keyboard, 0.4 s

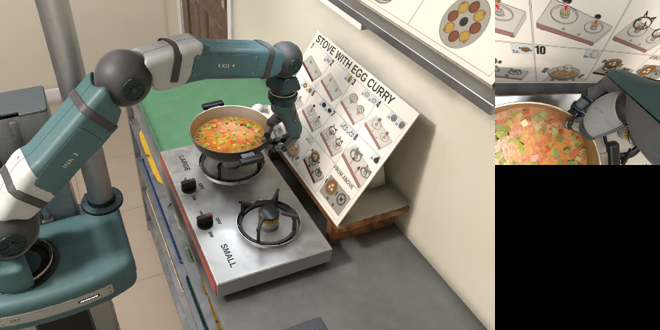R 53 718 973, -57 80 21, 75 60 -28, 0, tips 16 40 124, 21 53 125, 5 53 125. Base. Camera 887, 0 63 77, 100 0 0

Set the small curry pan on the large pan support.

> z6 thumb -5 -38 18 index 2 27 11 middle 0 18 6
